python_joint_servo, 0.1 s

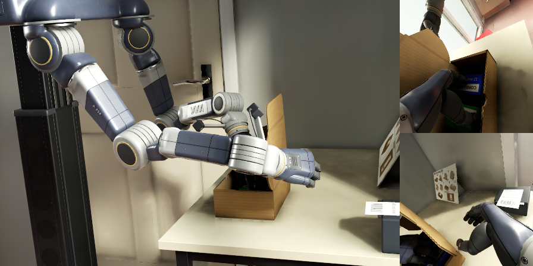R joints 6 45 20 45 53 -89 -21, 599 -118 144, -31 81 -50, 94 35 0, 46, tips 15 16 124, 21 78 125, 4 78 125, -12 78 122, -28 80 109. L joints 37 20 -66 96 30 -67 -25, 454 31 48, 7 3 -100, -59 81 -2, 73, tips 14 -2 124, 21 -90 125, 4 -91 125, -13 -91 121, -27 -89 109. Torso joints 589. Base. Camera 817 -1288 498, -34 92 -21, 94 33 -7
right.servo_j([0.108, 0.785, 0.345, 0.790, 0.916, -1.557, -0.358])
right.gripper.move(0.046)
right.move_thumb(0.015, 0.016, 0.124)
right.move_index(0.021, 0.078, 0.125)
right.move_middle(0.004, 0.078, 0.125)
right.move_ring(-0.012, 0.078, 0.122)
right.move_little(-0.028, 0.080, 0.109)
left.servo_j([0.651, 0.355, -1.149, 1.672, 0.531, -1.174, -0.429])
left.gripper.move(0.073)
left.move_thumb(0.014, -0.002, 0.124)
left.move_index(0.021, -0.090, 0.125)
left.move_middle(0.004, -0.091, 0.125)
left.move_ring(-0.013, -0.091, 0.121)
left.move_little(-0.027, -0.089, 0.109)
torso.move(0.589)
base.move(0.000, 0.000, 0.000)

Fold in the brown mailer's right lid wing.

right.servo_j([0.076, 0.773, 0.346, 0.808, 0.921, -1.531, -0.336])
right.move_thumb(0.015, 0.017, 0.124)
right.move_middle(0.004, 0.077, 0.125)
left.servo_j([0.651, 0.350, -1.152, 1.647, 0.530, -1.162, -0.440])
left.move_thumb(0.015, -0.003, 0.124)
left.move_index(0.021, -0.090, 0.126)
left.move_little(-0.028, -0.093, 0.109)
torso.move(0.587)
